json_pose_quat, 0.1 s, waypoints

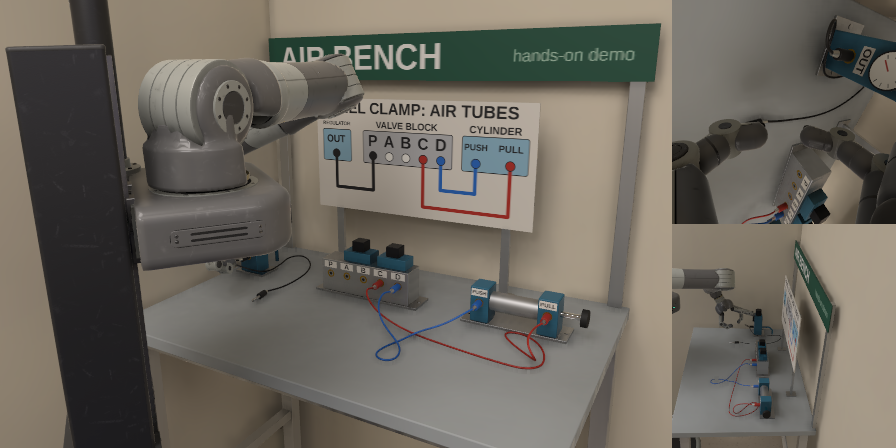R 193 559 97, 47 25 -85, 57 65 50, 30, tips 0 -28 158, 30 122 159, 0 26 160, -30 125 156. Base. Camera -45 -841 577, 32 91 -28, 94 -34 -3
{"arm": {"position": [0.193, 0.559, 0.097], "rotation": [0.177, 0.364, 0.890, 0.210], "gripper": 0.030, "thumb": [0.000, -0.028, 0.158], "index": [0.030, 0.122, 0.159], "middle": [0.000, 0.026, 0.160], "ring": [-0.030, 0.125, 0.156]}, "base": [0.000, 0.000, 0.000]}

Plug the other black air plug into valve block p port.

{"arm": {"position": [0.195, 0.555, 0.094], "rotation": [0.175, 0.455, 0.857, 0.170], "index": [0.030, 0.126, 0.156], "ring": [-0.030, 0.126, 0.156]}, "base": [0.000, 0.000, -0.001]}
